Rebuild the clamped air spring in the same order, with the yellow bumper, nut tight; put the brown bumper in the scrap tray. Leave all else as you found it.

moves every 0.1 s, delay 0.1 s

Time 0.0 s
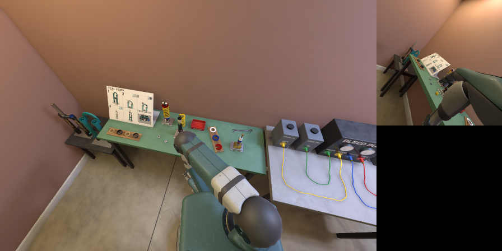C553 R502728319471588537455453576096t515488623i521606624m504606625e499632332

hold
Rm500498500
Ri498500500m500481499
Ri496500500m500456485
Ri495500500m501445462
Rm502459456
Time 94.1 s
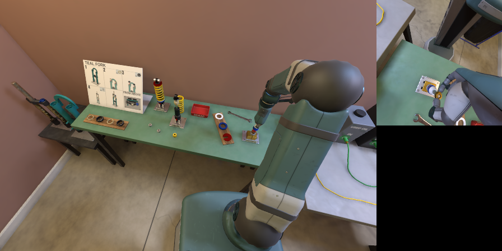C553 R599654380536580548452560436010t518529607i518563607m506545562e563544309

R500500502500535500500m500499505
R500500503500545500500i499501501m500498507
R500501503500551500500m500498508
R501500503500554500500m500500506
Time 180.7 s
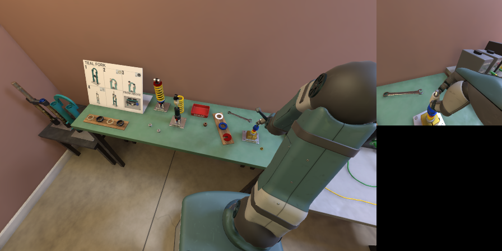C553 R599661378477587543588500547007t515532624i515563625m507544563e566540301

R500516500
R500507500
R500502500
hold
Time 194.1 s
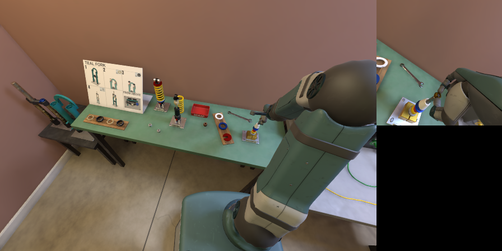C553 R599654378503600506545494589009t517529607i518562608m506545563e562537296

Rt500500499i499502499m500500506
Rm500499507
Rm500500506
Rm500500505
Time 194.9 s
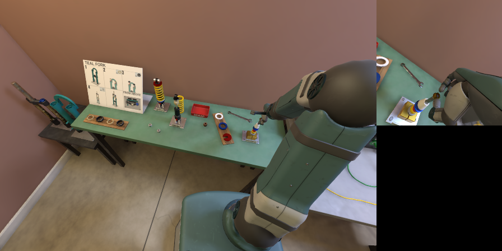C553 R599652378506600503539495592011t517528606i517565608m506544573e561536295

R496499503482467484500
R496501503481464483500
R496501502482462483500
R496501501483461484500
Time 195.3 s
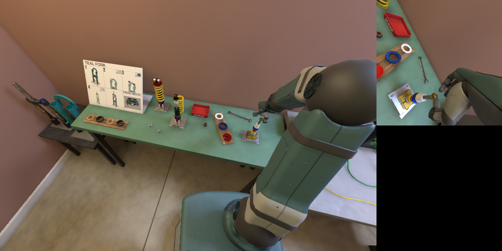C553 R599651379532594487493517598011t517528606i517565608m506544574e561537298

R497501501483460485500
R497501500483459486500
R497501500484459487500
R498501499485459489500
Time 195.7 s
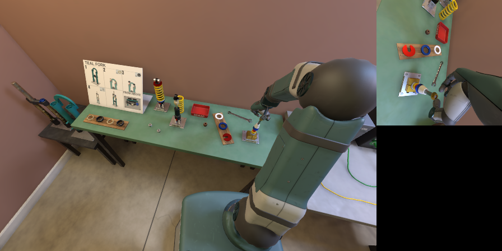C553 R598651379559581493446546571011t517528606i517565608m506544574e560539301

R499501498485458490500
R500501498486457491500
R500500498486457493500
R501500498487457494500
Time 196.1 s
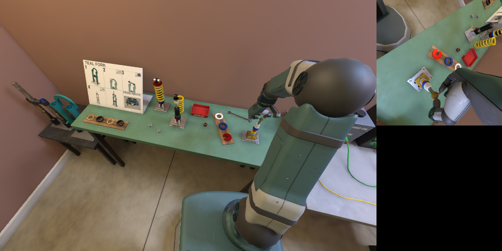C553 R598651379567572517426565516011t517528606i517565608m506544574e560540303

R502500499487457496500
R503499498487456497500
R504499499489458499500
R503499499490461501500
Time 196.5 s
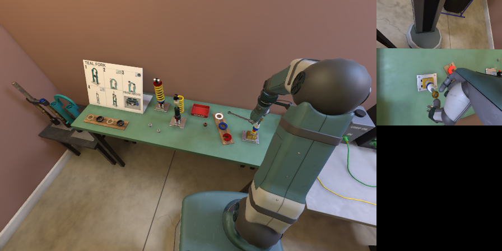C553 R598651380551575543438566457011t517528606i517565608m506544574e562541305

R502503500493471501500
R501510500497485501500
R501511500499495500500
R500506500
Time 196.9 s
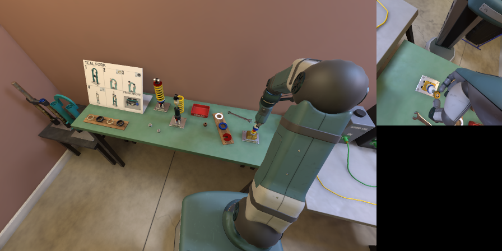C553 R598653380533579551457561433011t517528606i517565608m506544574e563543308

R500501500500500500500
R500500500
hold
hold
hold
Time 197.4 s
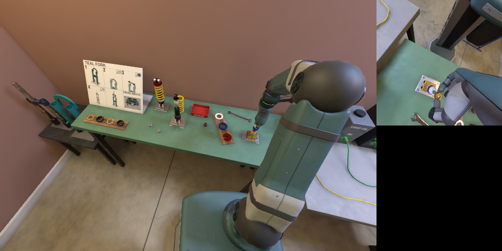C553 R598654380532580551457561433011t517528606i517565608m506544574e563543308

Rt501505500i501495500
hold
Rt500504500i500495500
Rt500502500i500495500
Rt500499499i500498499
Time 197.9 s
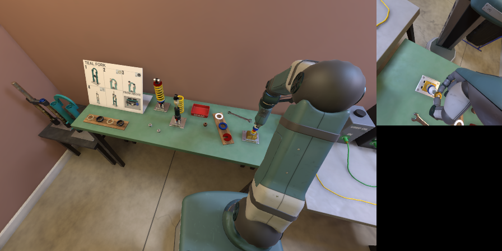C553 R598654380532580551457561433005t518532606i518560608m506544574e563543308

Rt500502498i501496497m500500498
Rt500506497i501493496m500500497
Ri501493496m500500497
Rt501507497i502492497m500500497
Rm500500497
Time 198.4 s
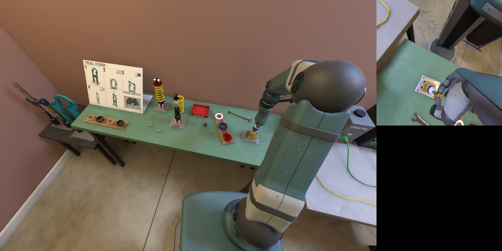C553 R598654380533580551457561433003t518533606i519558606m507544570e563543308

R501500501500502500500t501508496i501493498m500500497
R501501502500513500500m500500497
R500501503500526500500m500500497
R500501503500540500500
